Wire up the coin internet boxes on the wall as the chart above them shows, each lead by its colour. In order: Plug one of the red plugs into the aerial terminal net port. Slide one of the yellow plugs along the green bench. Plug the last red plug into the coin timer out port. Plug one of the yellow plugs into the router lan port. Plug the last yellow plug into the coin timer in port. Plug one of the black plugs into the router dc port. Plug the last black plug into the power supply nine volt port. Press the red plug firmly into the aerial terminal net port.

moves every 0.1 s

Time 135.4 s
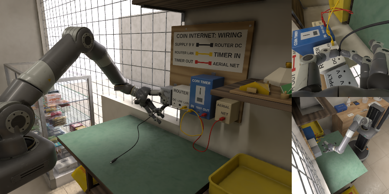C516 R531591514589537473472591532003t500483659i530593677m500510662r470594677e435503464

Rt500510493i500497501m500485491r500496502
Ri500501500r500500499
Ri500503499r500503499
R500500500
hold
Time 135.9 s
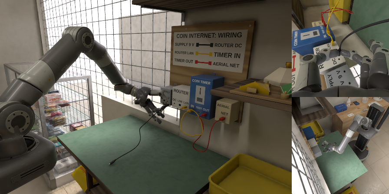C516 R531591514589537473472591532003t500483658i530592677m500510662r470593677e435503464

Ri500502499m500484490r500501499
hold
hold
hold
hold
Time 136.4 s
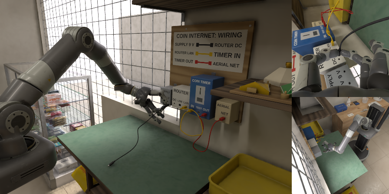C516 R531591514589537473472591532003t500483658i530594676m500510662r470594676e435503464

hold
hold
hold
hold
R501500500499500501500
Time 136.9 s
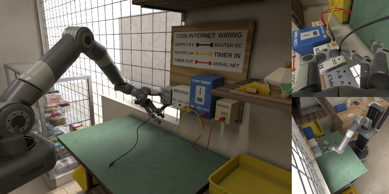C516 R531591514589537473472591532003t500483658i530594676m500510662r470594676e435503464

R503499502498502502500
R504499505497504503500
R505500506496504504500
R506500506496504504500t500511493m500481487r500501500
R507499506t500509494m500484489
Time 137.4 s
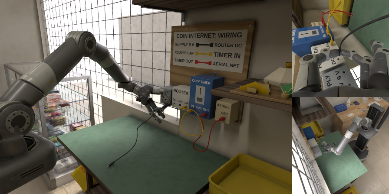C516 R533591516585540465468591528003t500483658i530594676m500510662r470594676e437508467

R508500507t500511493m500481487
R509499507500500500500t500509494m500484489r500499500
R508500506
R507500505
R505500505
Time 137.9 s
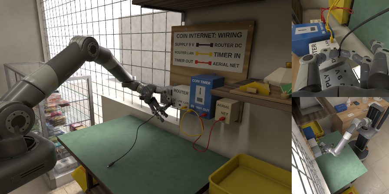C516 R537591520584541465468591528003t500483658i530594676m500510662r470594676e439513469

R504500504500499500500
R503500503
R503499502
R503500503t500510494m500482488r500501500
Rt500512493m500479485
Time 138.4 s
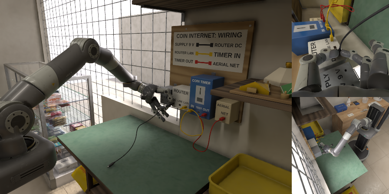C516 R539591521584541465468591528003t500483658i530594676m500510662r470594676e439514470

R502500502t500514492m500477483
Rt500515490m500474480
Rt500517489m500471478
Rt500519488m500469475
hold
